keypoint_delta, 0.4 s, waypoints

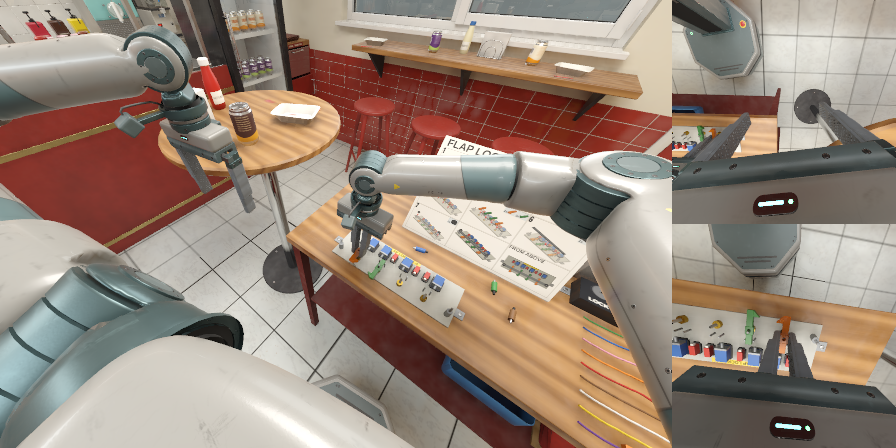R 66 522 369, -1 100 0, -78 0 62, 15. L -252 342 392, 0 100 0, -88 0 48, 128. Base. Camera 572, 0 75 67, 100 0 0

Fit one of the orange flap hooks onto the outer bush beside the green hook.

R500513500488500509511500491 L500500500 B500500500
